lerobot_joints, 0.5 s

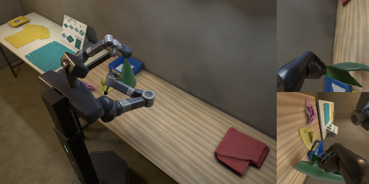R joints 14 82 -85 115 37 -65 0, 436 102 1042, 74 1 -67, -2 100 -1, 0, tips 14 37 125, 21 51 126, 3 50 127, -13 47 122, -28 49 109. L joints 30 95 -58 81 69 -86 -6, 596 122 1170, 26 25 -93, -69 72 0, 0, tips 14 -41 125, 20 -52 126, 4 -52 125, -12 -47 122, -28 -49 109. Torso joints 574. Base. Camera -456 -1073 2305, 50 52 -69, 68 -73 -6
{"right_j1.pos": 14.3, "right_j2.pos": 82.4, "right_j3.pos": -85.1, "right_j4.pos": 115.0, "right_j5.pos": 36.6, "right_j6.pos": -65.0, "right_j7.pos": -0.2, "right_grip.pos": 0, "right_thumb_x.pos": 14.1, "right_thumb_y.pos": 37.2, "right_thumb_z.pos": 125.2, "right_index_x.pos": 21.5, "right_index_y.pos": 51.2, "right_index_z.pos": 125.9, "right_middle_x.pos": 2.6, "right_middle_y.pos": 49.5, "right_middle_z.pos": 127.0, "right_ring_x.pos": -12.8, "right_ring_y.pos": 46.9, "right_ring_z.pos": 122.1, "right_little_x.pos": -28.0, "right_little_y.pos": 49.1, "right_little_z.pos": 109.5, "left_j1.pos": 29.7, "left_j2.pos": 94.7, "left_j3.pos": -57.6, "left_j4.pos": 80.8, "left_j5.pos": 69.1, "left_j6.pos": -85.8, "left_j7.pos": -6.3, "left_grip.pos": 0, "left_thumb_x.pos": 13.6, "left_thumb_y.pos": -41.5, "left_thumb_z.pos": 124.8, "left_index_x.pos": 20.4, "left_index_y.pos": -51.8, "left_index_z.pos": 126.0, "left_middle_x.pos": 4.1, "left_middle_y.pos": -52.4, "left_middle_z.pos": 125.3, "left_ring_x.pos": -12.4, "left_ring_y.pos": -46.6, "left_ring_z.pos": 121.8, "left_little_x.pos": -27.6, "left_little_y.pos": -48.8, "left_little_z.pos": 109.1, "t1.pos": 573.7, "forward.pos": 0.0, "left.pos": 0.0, "turn_left.pos": 0.0}

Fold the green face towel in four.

{"right_j1.pos": 15.7, "right_j2.pos": 86.5, "right_j3.pos": -76.6, "right_j4.pos": 111.4, "right_j5.pos": 61.3, "right_j6.pos": -66.2, "right_j7.pos": -9.2, "right_grip.pos": 0, "right_thumb_x.pos": 18.8, "right_thumb_y.pos": 71.7, "right_thumb_z.pos": 108.6, "right_index_x.pos": 18.5, "right_index_y.pos": 29.7, "right_index_z.pos": 116.1, "right_middle_x.pos": 4.5, "right_middle_y.pos": 38.5, "right_middle_z.pos": 121.3, "right_ring_x.pos": -12.8, "right_ring_y.pos": 46.8, "right_ring_z.pos": 122.1, "right_little_x.pos": -27.9, "right_little_y.pos": 49.1, "right_little_z.pos": 109.5, "left_j1.pos": 32.6, "left_j2.pos": 90.7, "left_j3.pos": -54.8, "left_j4.pos": 80.2, "left_j5.pos": 75.3, "left_j6.pos": -86.6, "left_j7.pos": -13.6, "left_grip.pos": 1, "left_thumb_x.pos": 18.7, "left_thumb_y.pos": -74.4, "left_thumb_z.pos": 108.8, "left_index_x.pos": 19.3, "left_index_y.pos": -32.7, "left_index_z.pos": 116.7, "left_middle_x.pos": 4.8, "left_middle_y.pos": -42.2, "left_middle_z.pos": 120.1, "left_ring_x.pos": -12.4, "left_ring_y.pos": -46.5, "left_ring_z.pos": 121.8, "left_little_x.pos": -27.1, "left_little_y.pos": -49.4, "left_little_z.pos": 109.0, "t1.pos": 573.7, "forward.pos": 0.0, "left.pos": 0.1, "turn_left.pos": 0.0}
